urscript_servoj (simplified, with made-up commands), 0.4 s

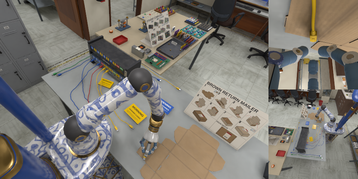R joints 21 49 -7 113 146 -50 -83, 284 -257 55, -58 -28 -77, 2 -94 33, 21, tips 0 -18 147, 16 9 146, -16 9 146. Torso joints 588. Base. Camera -3 -323 944, 51 39 -77, 68 -73 8
servoj([0.3644, 0.8542, -0.1248, 1.9703, 2.5503, -0.8738, -1.4402])
rq_move(218)
set_thumb([0.000, -0.018, 0.147])
set_index([0.016, 0.009, 0.146])
set_middle([-0.016, 0.009, 0.146])
set_torso([0.588])
set_base([0.000, 0.000, 0.0000])

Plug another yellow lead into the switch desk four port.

servoj([0.2675, 0.8148, -0.1059, 2.0242, 2.4484, -0.8458, -1.4368])
rq_move(216)
set_thumb([0.000, -0.019, 0.147])
